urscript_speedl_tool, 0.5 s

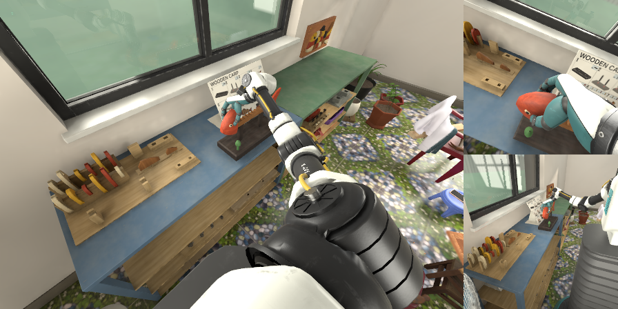R -9 524 660, -25 94 -23, -69 0 73, 49, tips 14 13 124, 24 76 125, 6 79 125, -9 40 61, -20 37 56. Base. Head -43 49. Camera 739, 0 76 65, 100 0 0

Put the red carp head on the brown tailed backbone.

speedl(in_tool([-0.001, 0.000, 0.004, 0.00, 0.00, 0.00]), a=5)
rq_move(164)
set_thumb([0.000, 0.000, 0.000])
set_index([0.000, 0.000, 0.000])
set_middle([0.000, 0.000, 0.000])
set_ring([0.000, 0.000, 0.000])
set_little([0.000, 0.000, 0.000])
set_base([0.000, 0.000, 0.000])
set_head([0.00, 0.00])
